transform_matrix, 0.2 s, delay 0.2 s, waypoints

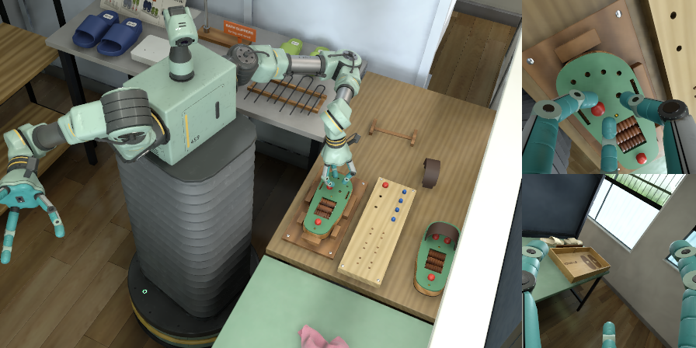R 206 -622 1341, 77 -63 -7, -64 -77 -1, 142, tips 0 -82 147, 71 41 147, -71 41 147. L 410 276 904, 19 1 -98, 93 33 18, 30, tips 0 23 147, 20 -12 147, -20 -11 147. Base. Camera 964 -829 2268, -41 52 -75, 76 65 4
right matrix: 0.051 -0.636 0.770 0.206 -0.050 -0.772 -0.634 -0.622 0.997 -0.006 -0.071 1.341; gripper: 0.142; thumb: 0.000 -0.082 0.147; index: 0.071 0.041 0.147; middle: -0.071 0.041 0.147
left matrix: -0.324 0.927 0.188 0.410 0.945 0.328 0.006 0.276 -0.056 0.180 -0.982 0.904; gripper: 0.030; thumb: 0.000 0.023 0.147; index: 0.020 -0.012 0.147; middle: -0.020 -0.011 0.147
base: 0.000 0.000 0.000

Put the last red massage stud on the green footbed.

right matrix: 0.050 -0.636 0.770 0.206 -0.050 -0.771 -0.634 -0.621 0.997 -0.006 -0.070 1.342
left matrix: -0.321 0.862 0.392 0.459 0.947 0.300 0.114 0.341 -0.019 0.408 -0.913 0.908
base: 0.000 0.000 -0.001
